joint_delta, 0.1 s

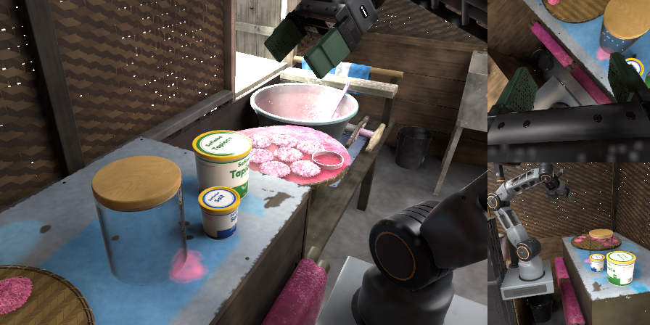R joints 31 -37 111 51 98 107, 274 41 445, 41 65 -64, 82 -57 -5, 94. Torso joints 530. Camera 74 540 583, 42 -75 -50, -87 -49 1

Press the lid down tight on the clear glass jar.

R463509499484460520460
